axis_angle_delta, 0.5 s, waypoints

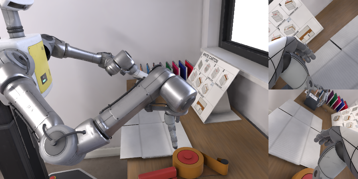R 634 -409 934, -1 1 -100, 26 96 1, 104, tips 7 -21 128, 25 118 130, 7 121 129, -12 125 124. L 621 -35 921, 0 1 -100, -97 23 0, 69, tips 12 -9 134, 24 -94 136, 6 -94 135, -11 -94 131. Base. Camera 449 -988 1365, 10 92 -38, 99 -15 -9

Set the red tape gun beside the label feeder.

right position: 3.7 -4.6 -0.9; rotation: -0.01 -0.02 1.00 19.5; thumb: 0.0 0.4 0.0; index: 0.0 0.3 0.0; middle: 0.0 0.1 0.0; ring: 0.0 0.1 0.0
left position: 0.1 -3.1 -2.7; rotation: -0.15 -0.08 -0.99 2.9; gripper: 6.9; thumb: 0.0 0.0 0.0; index: 0.0 0.0 0.0; middle: 0.0 0.0 0.0; ring: 0.0 0.0 0.0
